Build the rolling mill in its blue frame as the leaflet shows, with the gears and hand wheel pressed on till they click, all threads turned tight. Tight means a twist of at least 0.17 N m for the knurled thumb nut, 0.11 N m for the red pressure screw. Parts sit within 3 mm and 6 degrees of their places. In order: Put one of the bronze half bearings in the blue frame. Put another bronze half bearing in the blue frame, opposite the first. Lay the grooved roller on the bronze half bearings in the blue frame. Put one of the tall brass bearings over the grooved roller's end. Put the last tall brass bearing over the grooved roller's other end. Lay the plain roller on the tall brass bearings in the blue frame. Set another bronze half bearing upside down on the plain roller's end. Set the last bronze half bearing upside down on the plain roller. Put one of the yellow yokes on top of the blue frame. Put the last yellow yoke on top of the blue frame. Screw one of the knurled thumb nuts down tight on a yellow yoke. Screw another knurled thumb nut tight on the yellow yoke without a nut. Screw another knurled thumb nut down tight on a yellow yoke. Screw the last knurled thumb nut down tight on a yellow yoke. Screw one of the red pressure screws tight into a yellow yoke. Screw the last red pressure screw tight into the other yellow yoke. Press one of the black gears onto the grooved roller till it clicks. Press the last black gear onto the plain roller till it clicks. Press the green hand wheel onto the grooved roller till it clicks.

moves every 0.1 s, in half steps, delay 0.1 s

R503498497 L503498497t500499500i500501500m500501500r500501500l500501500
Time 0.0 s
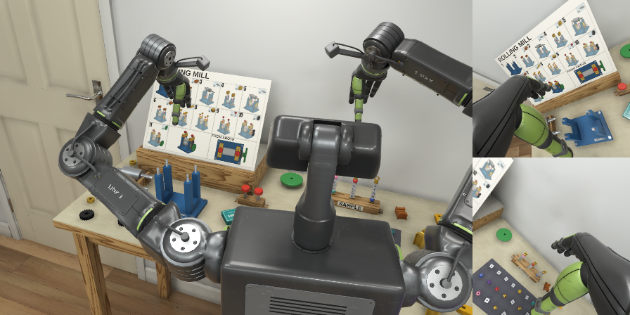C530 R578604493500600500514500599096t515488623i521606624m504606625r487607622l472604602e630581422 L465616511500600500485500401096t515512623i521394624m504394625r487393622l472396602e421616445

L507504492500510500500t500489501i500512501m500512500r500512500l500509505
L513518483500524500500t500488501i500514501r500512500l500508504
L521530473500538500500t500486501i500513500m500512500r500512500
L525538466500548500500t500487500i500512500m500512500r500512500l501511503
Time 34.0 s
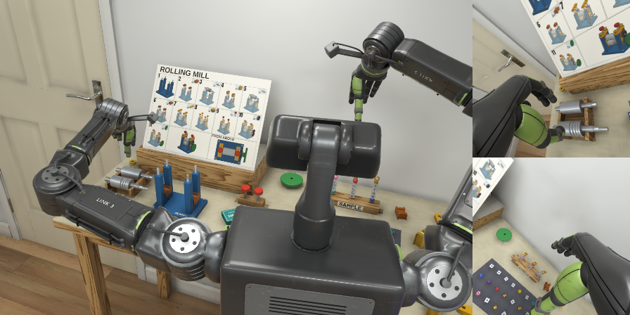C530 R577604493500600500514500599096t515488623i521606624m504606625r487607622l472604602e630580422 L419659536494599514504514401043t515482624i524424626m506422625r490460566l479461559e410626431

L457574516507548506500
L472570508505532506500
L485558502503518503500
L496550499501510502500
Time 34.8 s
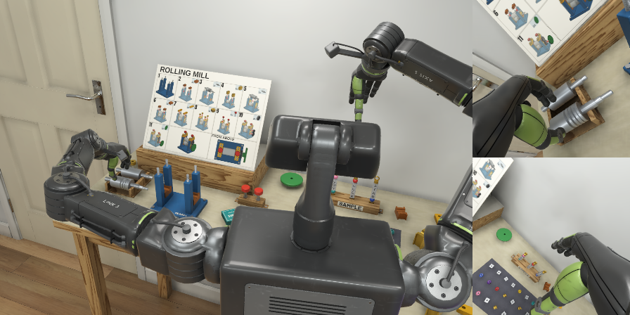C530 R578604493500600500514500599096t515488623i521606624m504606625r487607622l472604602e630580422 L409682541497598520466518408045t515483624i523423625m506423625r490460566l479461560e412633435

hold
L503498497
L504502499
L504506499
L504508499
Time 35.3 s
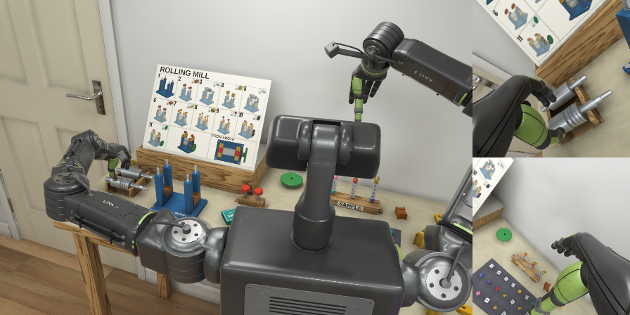C530 R577604493500600500514500599096t515488623i521606624m504606625r487607622l472604602e630580422 L409683541497598520466518408045t515483624i523423625m506423625r490460566l479461560e412633435

L504508499501500498500
L504508499
L504508499
L504506499
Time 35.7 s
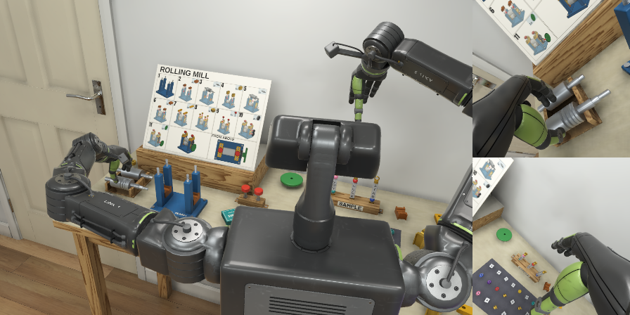C530 R577604493500600500514500599096t515488623i521606624m504606625r487607622l472604602e630580422 L410685541497598520466518408045t515483624i523423625m506423625r490460566l479461560e412634436

L504506499
L504508499500502500500
L505508497
L503508497
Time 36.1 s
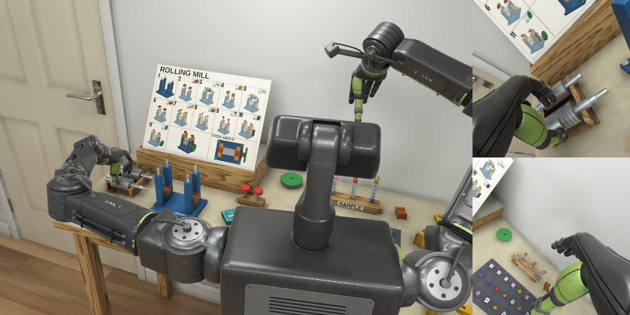C530 R577604493500600500514500599096t515488623i521606624m504606625r487607622l472604602e630580422 L410688541498598520466518408045t515483624i523423625m506423625r490460566l479461560e412635436

L501506498
L502508499
L502508499
L502508499
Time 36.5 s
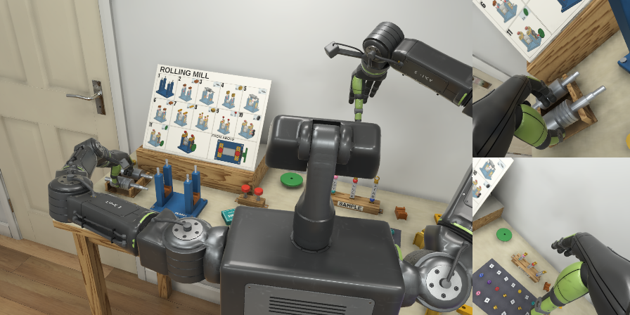C530 R577604493500600500514500599096t515488623i521606624m504606625r487607622l472604602e630580422 L410690541498598520465518408045t515483624i523423625m506423625r490460566l479461560e412636437

L502506499
L503508497
L501508496
L501508496
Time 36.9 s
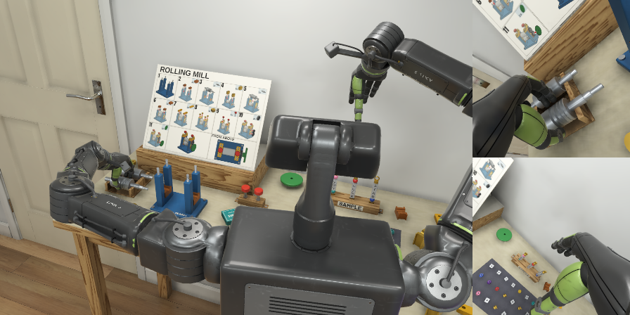C530 R577604493500600500514500599096t515488623i521606624m504606625r487607622l472604602e630580422 L410693542498598520465518408045t515483624i523423625m506423625r490460566l479461560e413636437

L502506499
L502504499
hold
hold
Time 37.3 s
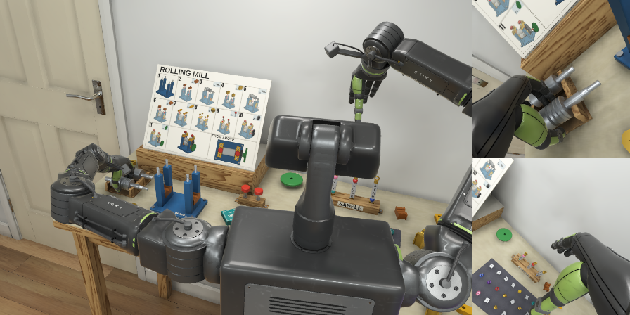C530 R577604493500600500514500599096t515488623i521606624m504606625r487607622l472604602e630580422 L410695542498598520465518408045t515483624i523423625m506424625r490460566l479461560e413637438

hold
Lt500495500i500504500m500504500
hold
Lt500495500i500504500m500504500
Lt500496500i500504500m500501500
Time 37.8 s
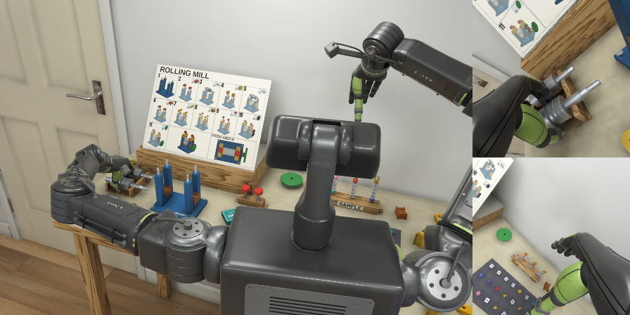C530 R577604493500600500514500599096t515488623i521606624m504606625r487607622l472604602e630580422 L410695542498598520465518408038t515479624i523426625m506427625r490460566l479461560e413637438

Lt500501500i500504500m500499500
Lt500499500i500499500m500501500
Lt501485497i500505499m500508498r500500498l500500498
Lt502472492i499512497m500513496r500500497l501500497
Lt503467488i498516496m499516494r500500497
Lr500500497l501499497
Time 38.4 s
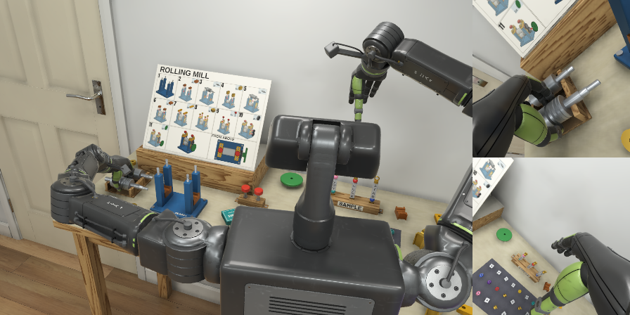C530 R577604493500600500514500599096t515488623i521606624m504606625r487607622l472604602e630580422 L410695542498598520465518408033t515476624i524428625m507428625r490460564l479461558e413637438

Lt503468489i498517496m499517494r500500497
Lr500500497l500500498
Lr500500497l500500498
hold
Lr500499497l500499498
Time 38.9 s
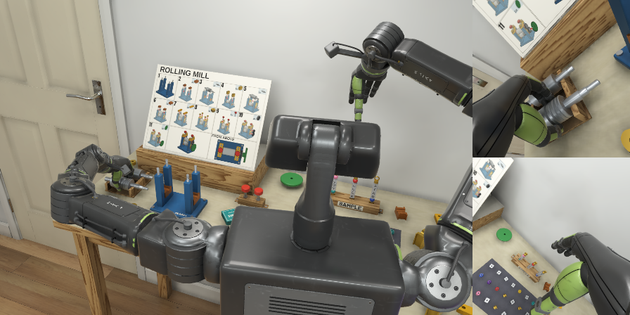C530 R577604493500600500514500599096t515488623i521606624m504606625r487607622l472604602e630580422 L410695542498598520465518408033t515476624i523429625m506428625r490460560l479460554e413637438

L503492497
hold
L503492497t503468488r499499499l500499498
hold
hold
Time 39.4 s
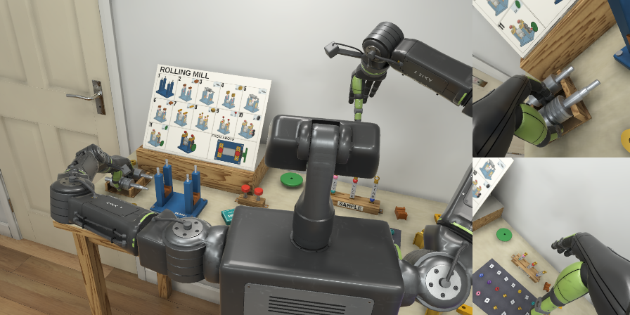C530 R577604494500600499514500599096t515488623i521606624m504606625r487607622l472604602e630580422 L410695542498598520465518408033t515476624i523429625m506428625r490459557l478459552e413637437

L503474497r500499499
L503456497
L505430497
L510416495
